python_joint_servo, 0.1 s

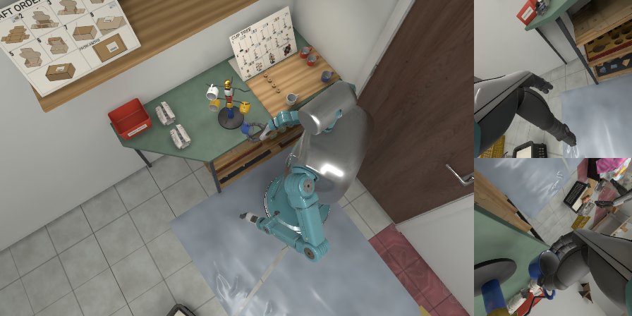R joints -3 17 -34 117 12 -47 -107, 413 -64 889, 94 2 -34, -21 83 -52, 51, tips 15 13 124, 24 79 125, 7 79 125. L joints -46 33 1 108 6 -21 27, 189 360 734, 0 0 -100, -100 0 0, 96, tips 15 12 123, 21 -106 124, 4 -106 125. Torso joints 390. Base. Camera 57 673 2586, 19 -31 -93, -89 -46 -3
right.servo_j([-0.045, 0.304, -0.592, 2.038, 0.210, -0.823, -1.862])
right.gripper.move(0.051)
right.move_thumb(0.015, 0.013, 0.124)
right.move_index(0.024, 0.079, 0.125)
right.move_middle(0.007, 0.079, 0.125)
left.servo_j([-0.804, 0.573, 0.012, 1.891, 0.112, -0.368, 0.467])
left.gripper.move(0.096)
left.move_thumb(0.015, 0.012, 0.123)
left.move_index(0.021, -0.106, 0.124)
left.move_middle(0.004, -0.106, 0.125)
torso.move(0.390)
base.move(0.000, 0.000, 0.000)

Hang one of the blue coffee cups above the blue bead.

right.servo_j([0.108, 0.305, -0.674, 1.917, 0.271, -0.786, -1.980])
right.gripper.move(0.036)
right.move_thumb(0.016, 0.030, 0.122)
right.move_index(0.023, 0.071, 0.124)
right.move_middle(0.006, 0.070, 0.123)
left.servo_j([-0.805, 0.573, 0.013, 1.892, 0.112, -0.368, 0.468])
